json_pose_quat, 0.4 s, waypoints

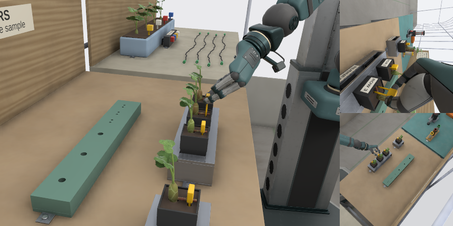R 442 -489 956, -9 -69 -72, 99 -13 0, 7, tips 16 31 124, 15 61 125, 6 45 62. Base. Camera 1080 -545 1199, -91 -4 -41, -7 100 5
{"arm": {"position": [0.442, -0.489, 0.956], "rotation": [0.248, 0.697, 0.611, -0.281], "gripper": 0.007, "thumb": [0.016, 0.031, 0.124], "index": [0.015, 0.061, 0.125], "middle": [0.006, 0.045, 0.062]}, "base": [0.000, 0.000, 0.000]}

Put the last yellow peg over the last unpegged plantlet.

{"arm": {"position": [0.442, -0.489, 0.945], "rotation": [0.249, 0.697, 0.612, -0.280], "gripper": 0.000, "thumb": [0.017, 0.041, 0.121], "index": [0.017, 0.051, 0.122]}}
